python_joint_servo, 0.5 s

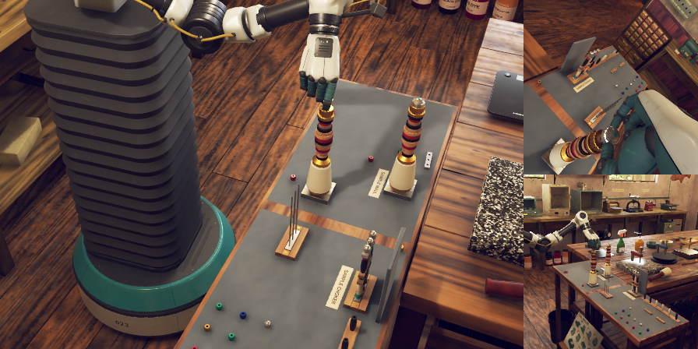R joints 53 -8 63 -44 -107 69, 595 -264 1113, 0 0 -100, 18 -98 0, 11, tips 18 29 107, 18 64 108, 6 45 63, -10 43 56, -22 42 51. Torso joints 451. Base. Camera 778 -1330 1895, -21 71 -67, 96 29 1
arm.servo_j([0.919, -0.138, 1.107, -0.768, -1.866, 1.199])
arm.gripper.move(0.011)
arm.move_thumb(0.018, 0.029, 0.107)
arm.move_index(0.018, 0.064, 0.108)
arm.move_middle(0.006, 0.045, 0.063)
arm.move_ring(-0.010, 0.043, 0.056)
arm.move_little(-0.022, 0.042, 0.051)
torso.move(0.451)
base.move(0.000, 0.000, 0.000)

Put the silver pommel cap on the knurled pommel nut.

arm.servo_j([0.899, -0.139, 1.097, -0.764, -1.842, 1.220])
arm.gripper.move(0.000)
arm.move_thumb(0.018, 0.031, 0.106)
arm.move_index(0.018, 0.061, 0.107)
arm.move_middle(0.006, 0.044, 0.063)
arm.move_ring(-0.010, 0.044, 0.055)
